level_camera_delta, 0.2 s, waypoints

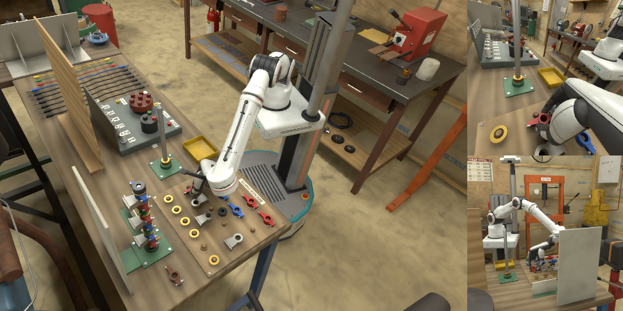R -79 960 776, -39 92 6, 13 -1 99, 10, tips 22 44 177, 22 90 178, 9 61 100, -14 57 89, -30 56 80. Base. Camera 983, 5 71 71, 100 -8 0

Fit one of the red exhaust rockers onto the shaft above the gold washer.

R499497500500500500490t501513496i502488496m500500496r500500496l501501497 B500500500
